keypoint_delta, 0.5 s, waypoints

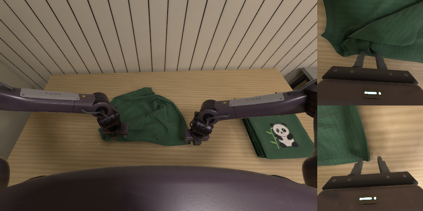R 177 705 213, 0 100 1, 100 0 1, 44. L -201 688 237, 0 100 0, 100 0 -1, 33. Base. Head 0 58. Camera 737, 0 85 53, 100 0 0

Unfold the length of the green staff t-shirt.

R500514500498499500498499500 L500521500500501500500501500 B500500500 E499500
